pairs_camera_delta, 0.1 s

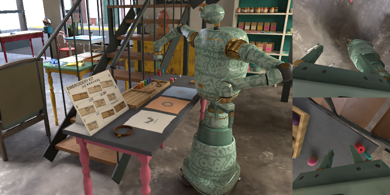R 109 -289 2441, 1 94 35, -28 -33 90, 50. L 429 135 1431, 2 94 35, -37 -32 88, 110. Base. Camera 1520, -2 -94 -35

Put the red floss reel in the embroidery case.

R: position x=+11 y=-15 z=+41 rotation rx=+0.6 ry=+5.1 rz=+1.9 | base forward=+0 left=+0 turn_left=+0.0
